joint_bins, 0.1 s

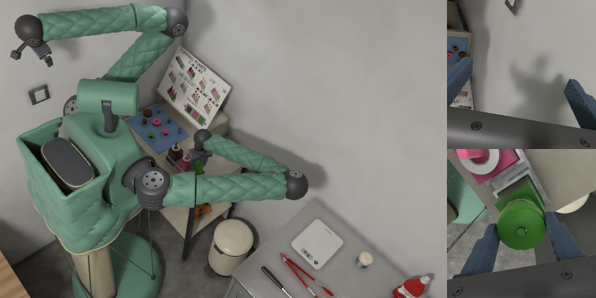R joints 95 41 -113 139 -103 75 -153, 474 -96 153, 0 0 -100, 95 -32 0, 54. L joints 134 -14 9 137 -148 -96 -158, 8 363 749, 23 51 -83, -12 86 50, 110. Torso joints 752. Base. Camera -418 -879 1713, 52 38 -76, 72 -68 15

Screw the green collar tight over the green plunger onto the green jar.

127 128 128 127 127 128 132 106 128 128 128 128 128 128 128 255 128 128 128 128
